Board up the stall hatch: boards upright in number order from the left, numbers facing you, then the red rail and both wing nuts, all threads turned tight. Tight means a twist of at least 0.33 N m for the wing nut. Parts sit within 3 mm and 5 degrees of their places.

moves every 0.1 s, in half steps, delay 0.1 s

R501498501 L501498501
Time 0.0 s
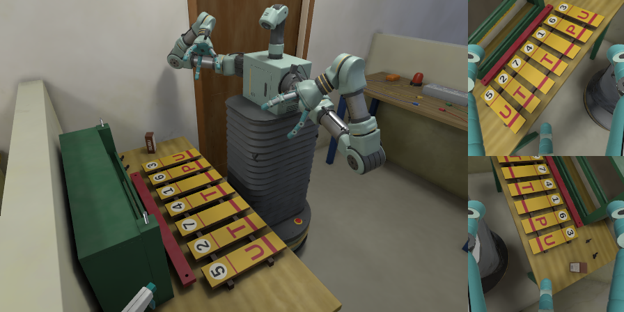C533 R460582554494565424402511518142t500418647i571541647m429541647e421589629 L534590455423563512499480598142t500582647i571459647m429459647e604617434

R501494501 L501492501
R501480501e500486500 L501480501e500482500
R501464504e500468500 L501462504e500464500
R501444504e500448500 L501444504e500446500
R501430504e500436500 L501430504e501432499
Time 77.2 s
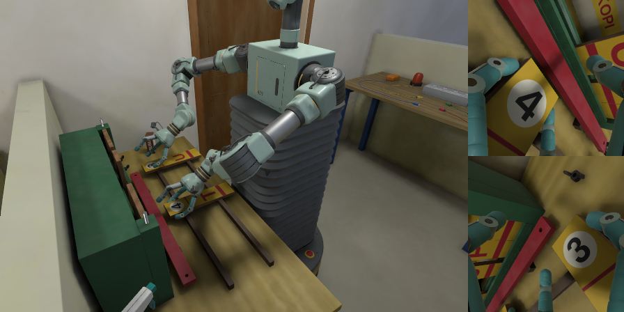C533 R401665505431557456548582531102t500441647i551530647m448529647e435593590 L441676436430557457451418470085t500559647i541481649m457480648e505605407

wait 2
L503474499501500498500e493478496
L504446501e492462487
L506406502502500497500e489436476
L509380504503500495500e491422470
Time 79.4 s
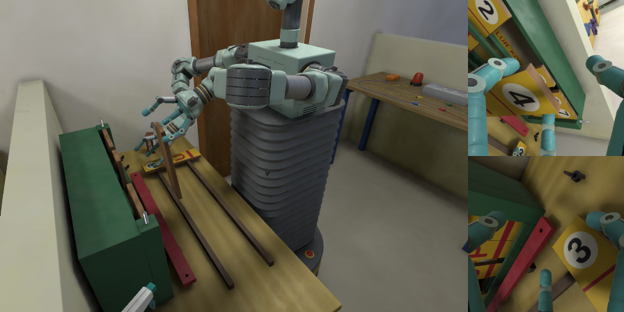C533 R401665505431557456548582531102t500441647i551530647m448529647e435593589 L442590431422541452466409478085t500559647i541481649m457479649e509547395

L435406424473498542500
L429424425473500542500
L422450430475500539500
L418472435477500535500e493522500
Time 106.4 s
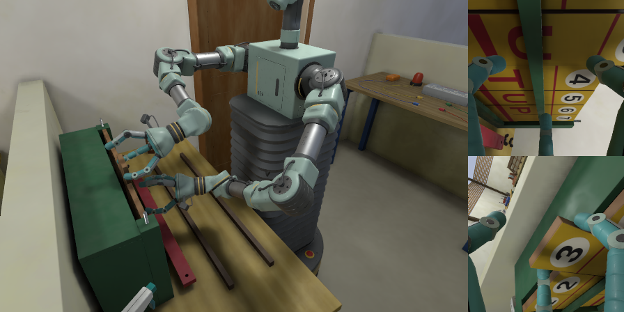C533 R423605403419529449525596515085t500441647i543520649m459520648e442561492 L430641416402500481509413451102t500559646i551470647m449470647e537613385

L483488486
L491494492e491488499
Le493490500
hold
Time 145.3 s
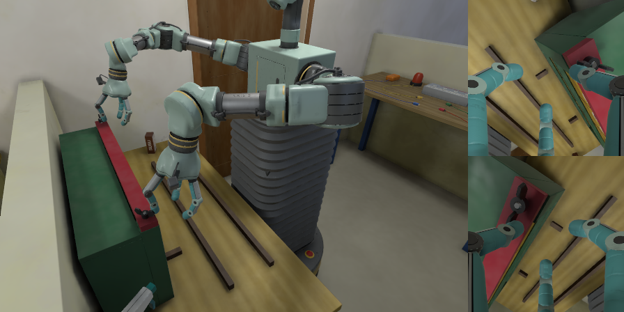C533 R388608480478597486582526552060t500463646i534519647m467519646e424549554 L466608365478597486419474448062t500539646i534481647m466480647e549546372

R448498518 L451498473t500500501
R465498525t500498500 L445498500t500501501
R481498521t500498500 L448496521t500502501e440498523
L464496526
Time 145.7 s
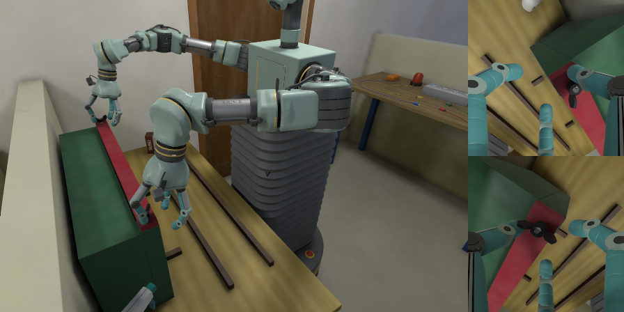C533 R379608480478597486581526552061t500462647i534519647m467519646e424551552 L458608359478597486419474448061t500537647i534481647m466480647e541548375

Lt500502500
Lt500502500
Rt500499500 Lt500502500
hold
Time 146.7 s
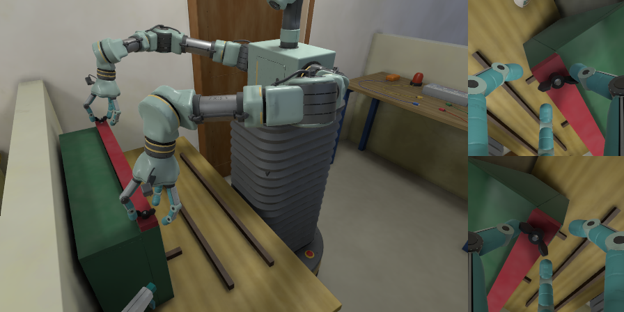C533 R379608481478597486581526552062t500460647i534519647m467519646e424552552 L455608362478597486419474448063t500540647i534481647m466480647e538547376

Rt500501500 Lt500500499
Lt500499499
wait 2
R497498522 L496496521
R495498540 L494496539
R504498555 L504496555t500499500
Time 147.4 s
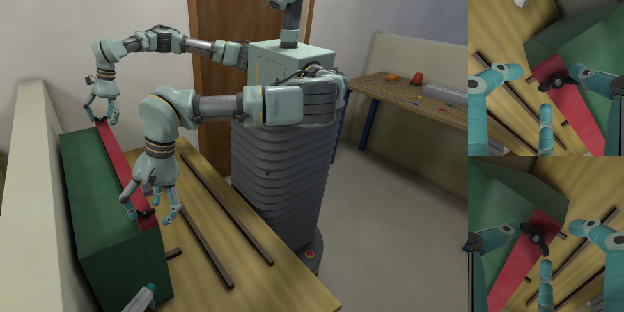C533 R378608481478597486581526552062t500461647i534519647m467519646e424552554 L454608362478597486419474448062t500539646i534481647m466480647e538547376

R523498556 L521496556
R544496543 L543496544t500499501
R559496524 L556496524
R563496495 L560498499
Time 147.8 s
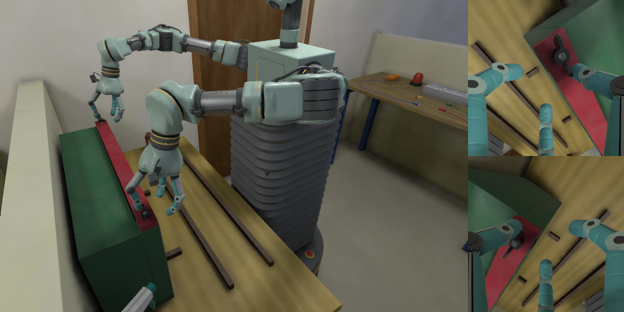C533 R380608489478597486581526552062t500460647i534519647m467519646e424552561 L456608370478597486419474448063t500540647i534481647m466480647e540545376

R557496471t500502499 L557498475
R540498450e496488455 L542500453
R519498438t500502499e495490437 L523500443t500498499
R489498440 L498500441e487510501
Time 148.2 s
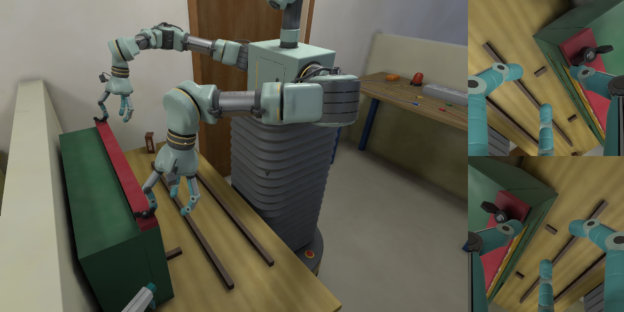C533 R389608487478597486582526552061t500461646i534519647m467519646e425550562 L465608368478596486419474448062t500539647i534481647m466480647e548546373

R466498449 L474498448
R448498473t500499501 L455498466
R440498497 L444498487t500502500
R445500526t500498501 L444498513
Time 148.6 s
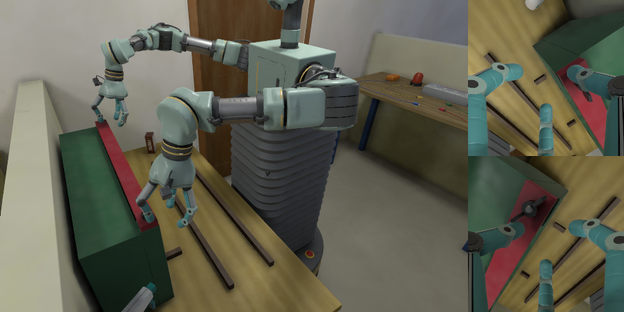C533 R385608478478597486582526552060t500463646i534519647m467519646e424550552 L462608359478597486419474448060t500536646i534481647m466480647e546547373

R456498545t500498501 L451496535t500503501
R480498561 L471496552
R503498564t500498500 L491496561
R531498556 L516496560t500501500
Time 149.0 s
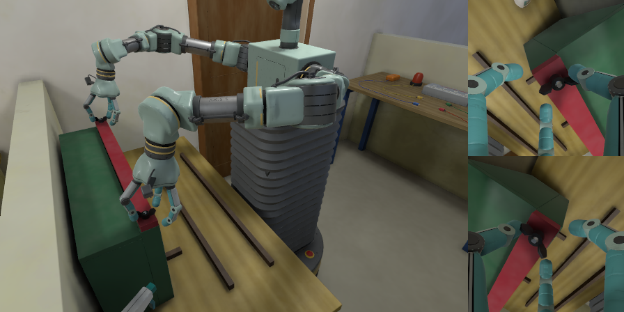C533 R378609484478597486581526552061t500461647i534519647m467519646e424552556 L454609363478597486419474448062t500539647i534481647m466480647e538547376

R549496542 L535496552
R560496518 L552496529e538486489
R562496493t500502500 L561498509e548492486
R553498466 L559498483
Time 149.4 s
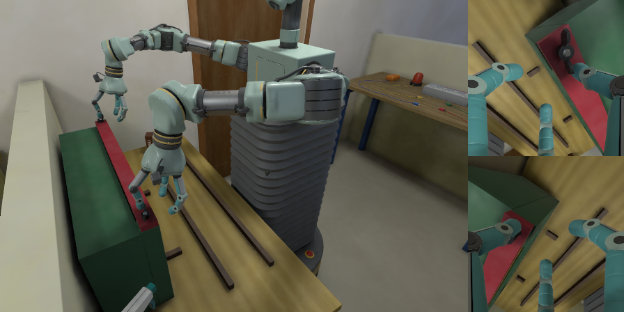C533 R384608490478596486581526552063t500458647i534519647m467519646e425551563 L459608371478596486419474448064t500541647i534481647m466480647e544545375

R538498449t500503500 L550500463t500497500
R513498439 L529498448t500497499
R487498439t500502499e494498429 L508500441
R463498454 L481498445
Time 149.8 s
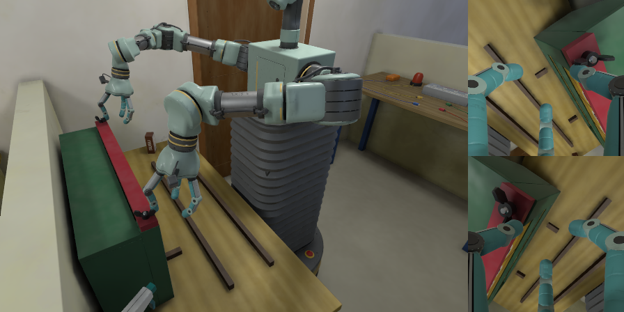C533 R389608484478597486582526552061t500462647i534519647m467519646e424550559 L465608367478597486418474448062t500539647i534481647m466480647e549545373

R447498475 L462500459
R441498502t500498501 L449498483
R445498526t500497501 L447498504
R461498549t500497501 L461496513t500502501
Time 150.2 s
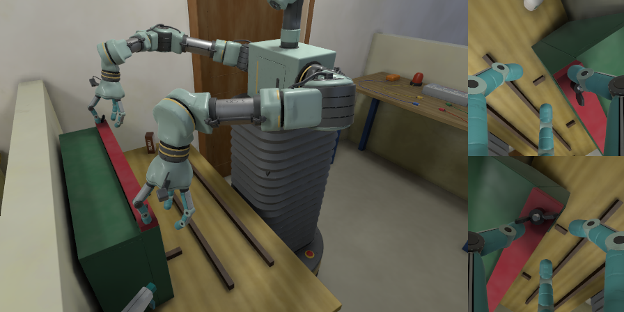C533 R381609478478597486582525552060t500463646i534519647m467519646e424552551 L460609359478597486419474448061t500537646i534481647m466480647e542548374

R481498562
R508498565t500497500 Lt500502501
R532498557t500498500 Lt500502501
R551498536
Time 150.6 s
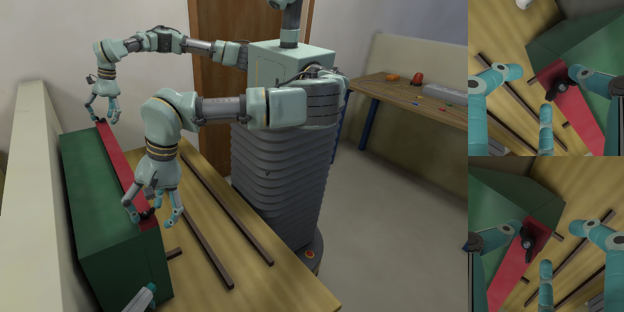C533 R378609487478597486581526552062t500459647i534519647m467519646e424553559 L456609360478597486419474448062t500538647i534481647m466480647e540548375

R561498513t500501500
R558498485t500503500 L501498503
R547498468e499486473 Lt500501500
R531498467t500504499
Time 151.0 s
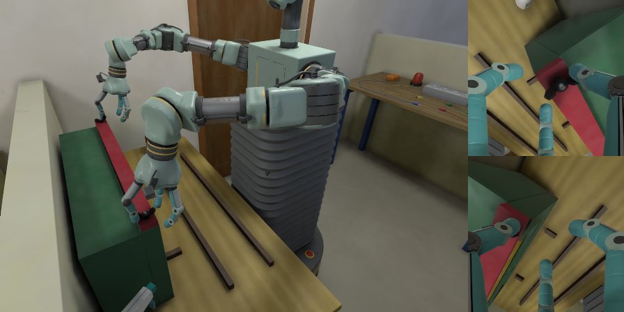C533 R387609489478597486581526552063t500458647i534519647m467519646e425551562 L456609360478597486419474448062t500539647i534481647m466480647e539548375

hold
R508496491t500502499
Lt500501499
Lt500500499
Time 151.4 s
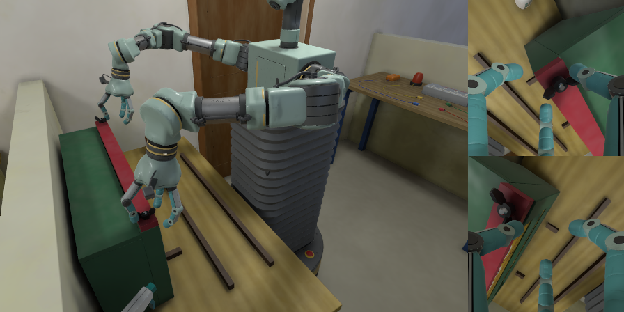C533 R389609485478597486582526552060t500462646i534519647m467519646e425550560 L456609360478597486419474448062t500540647i534481647m466480647e539548375

Rt500499501
R503496492
R501496479
R496496466t500498500
R486498462t500498500 Lt500499501
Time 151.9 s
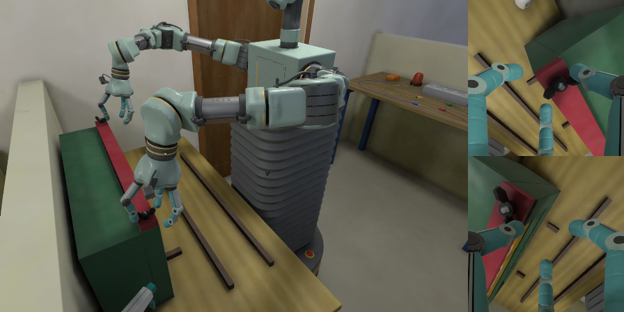C533 R389609484478597486582526552060t500463647i534519647m467519646e425550559 L456609360478597486419474448063t500540646i534481647m466480647e539548375

R482498469
Rt500497501
hold
hold
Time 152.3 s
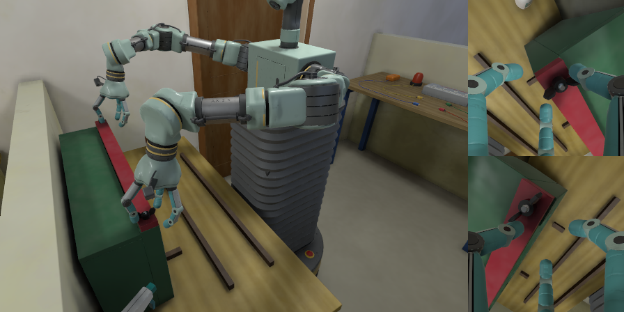C533 R387609479478597486582526552061t500462646i534519647m467519646e424550554 L456609360478597486419474448062t500539647i534481647m466480647e539548375

hold
Lt500500499
R499496502
R488496497
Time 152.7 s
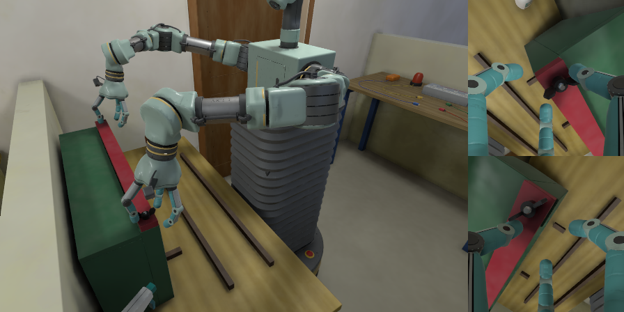C533 R387609479478597486581526552061t500461647i534519647m467519646e424550553 L456609360478597486419474448062t500539647i534481647m466480647e539548375

R476498494t500498500
R467498500
R466498509
R475498512t500500499
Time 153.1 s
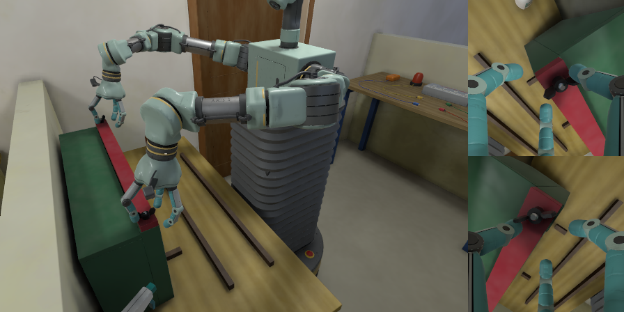C533 R384609478478597486581526552062t500460647i534519647m467519646e424551551 L456609360478597486419474448062t500539646i534481647m466480647e539548375

R486498510
hold
L503496502
Rt500499501
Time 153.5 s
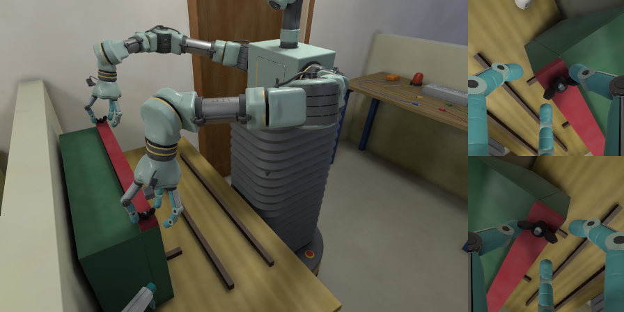C533 R380609479478597486581526552061t500461646i534519647m467519646e424552551 L456609360478597486419474448062t500539646i534481647m466480647e539548375

hold
hold
R491496513
R485498523
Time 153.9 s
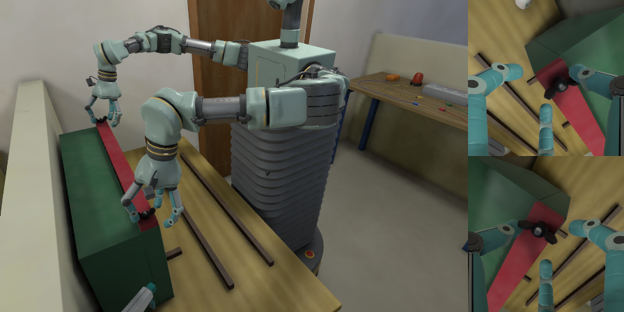C533 R380609479478597486581526552061t500461647i534519647m467519646e424552551 L456609360478597486419474448062t500539646i534481647m466480647e540548375

R484498535
R488498540
R492498538
hold
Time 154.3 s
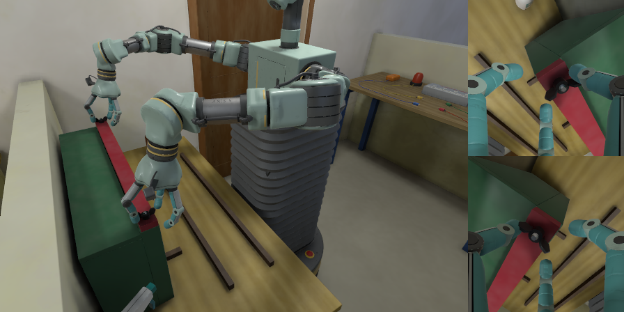C533 R379609481479597486581526553062t500460647i534519647m467519646e424553553 L456609360478597486419474448062t500539646i534481647m466480647e540548375

hold
Rt500503499
Rt500504499
hold
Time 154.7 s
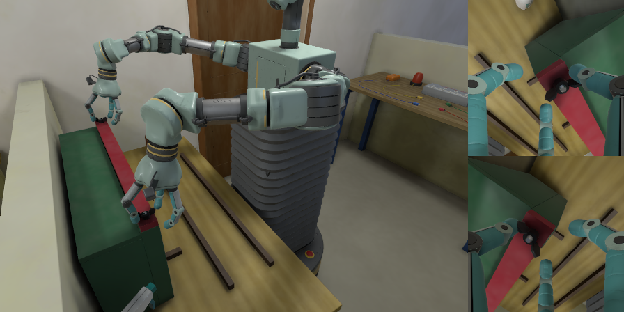C533 R379609483479597485580526554063t500458647i534519647m467519646e424553555 L456609360478597486419474448062t500539646i534481647m466480647e540548375

Rt500505499
Rt500506499
R496498524
R501498534t500507499
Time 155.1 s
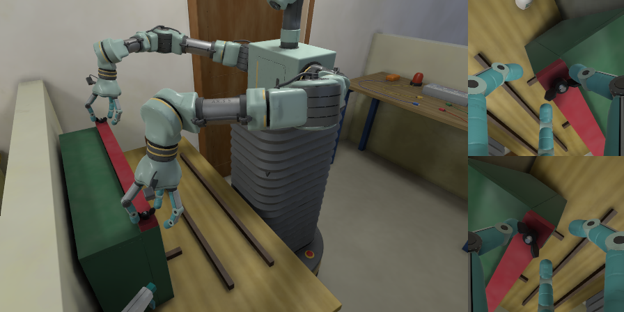C533 R379609483479597486580526554063t500458647i534519647m467519646e424553555 L456609360478597486419474448062t500539646i534481647m466480647e540548375

R502498537
Rt500506499
Rt500508498
R500498519t500510498
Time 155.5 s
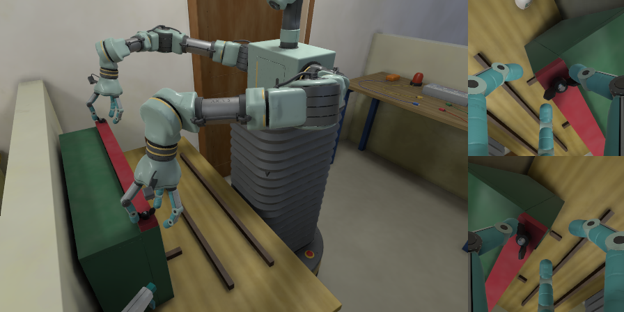C533 R379609485479597485580526553064t500457647i534519647m467519646e424553558 L456609360478597486419474448062t500539646i534481647m466480647e540548375

hold
Rt500511497
Rt500512497
Rt500513497
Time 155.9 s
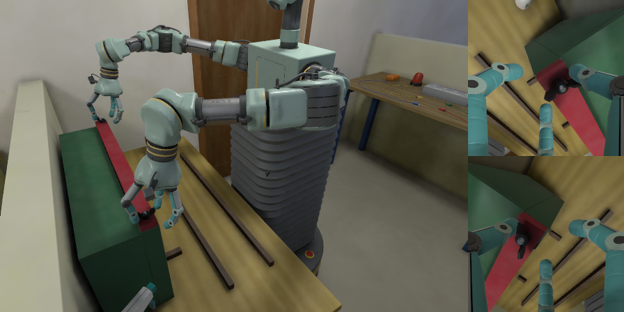C533 R379609485479597486580526553064t500457647i534519647m467519646e424553558 L456609360478597486419474448062t500539646i534481647m466480647e540548375

R502498518t500514497
R511498524
R516498530t500515497
R516498530t500516497
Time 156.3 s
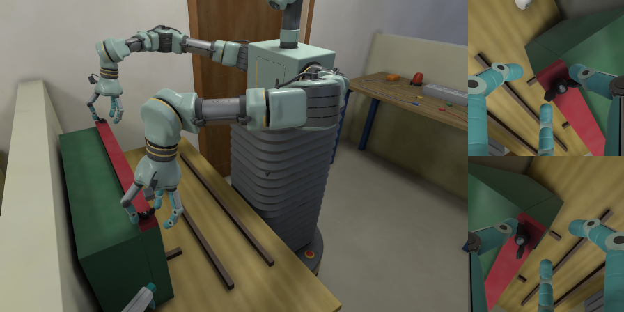C533 R380609486479597486580526553065t500456647i534519647m467519646e424553560 L456609360478597486419474448062t500539646i534481647m466480647e540548375

Rt500518496
Rt500521495
Rt500524495
Rt500526494
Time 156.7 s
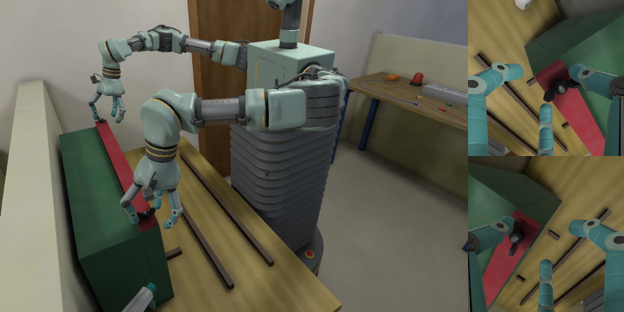C533 R381609487479597486580526553067t500452648i534519647m467519646e424553561 L456609360478597486419474448062t500539646i534481647m466480647e540547375

Rt500527494
Rt500528493
Rt500530492
R503496514t500511498i497498500m503499500 L501494510
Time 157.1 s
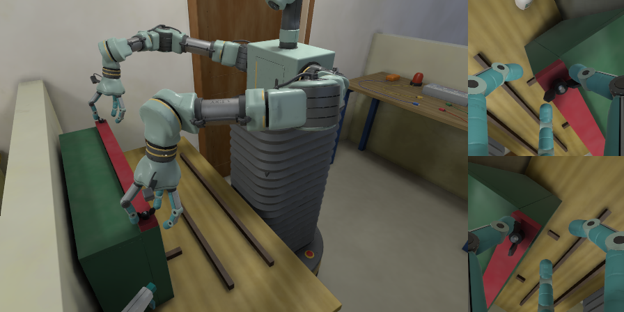C533 R381609487479597486581526553067t500453648i534519647m467519646e424552561 L456609360478597486419474448062t500539646i534481647m466480647e540547375

R496496499t500509498i492496498m507496499 L494492517
R488496490t500508499i503502500m497502500 L489492524
R484492487t500509498 L488494530
R486488489t500508499 L490496530
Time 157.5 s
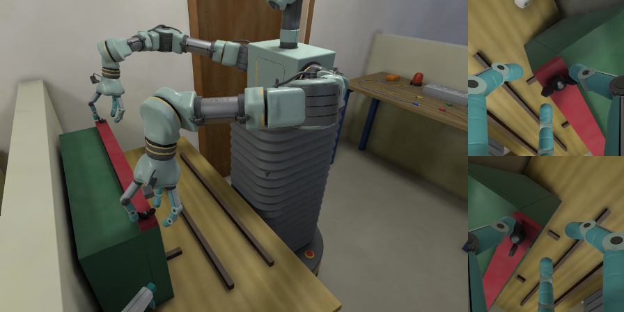C533 R380609487479597486581525553060t500454647i530517646m470518646e424553559 L455609361478597486419474448062t500539646i534481647m466480647e539547376

R491478492t500506499 L495498523
R495468492 Lt500500501
R499454494t500501500e503478481
R501454496t500497500e505474482
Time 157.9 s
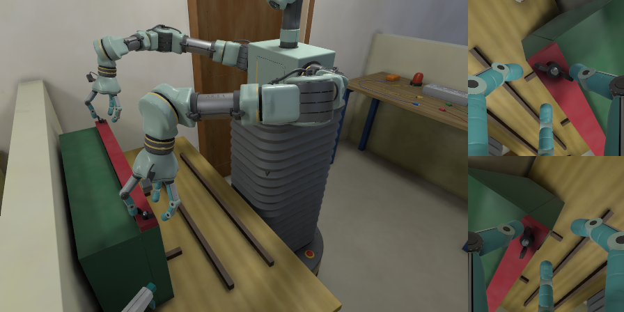C533 R378606485478597486582526552064t500462646i536521647m464521646e424552556 L453609365478597486419474448062t500539646i534481647m466480647e537547377

R501466498t500496501 Lt500499500
R502482501
hold
hold
